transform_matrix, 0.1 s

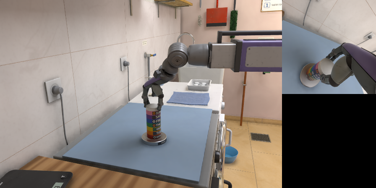R 637 238 1010, 0 0 -100, 98 -18 0, 48, tips 14 14 122, 24 76 123, 6 78 123, -8 29 64, -17 31 57. Base. Camera 162 930 1307, 58 -76 -28, -80 -60 -4
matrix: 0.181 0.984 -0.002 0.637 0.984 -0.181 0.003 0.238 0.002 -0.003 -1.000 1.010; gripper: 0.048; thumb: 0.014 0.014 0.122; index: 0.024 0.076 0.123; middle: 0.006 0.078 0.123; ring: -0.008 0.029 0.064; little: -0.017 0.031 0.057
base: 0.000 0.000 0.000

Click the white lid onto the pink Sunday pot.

matrix: 0.181 0.983 -0.006 0.636 0.983 -0.181 0.002 0.237 0.000 -0.006 -1.000 1.001; gripper: 0.033; thumb: 0.019 0.058 0.106; index: 0.021 0.048 0.116; middle: 0.006 0.056 0.116; ring: -0.008 0.029 0.063
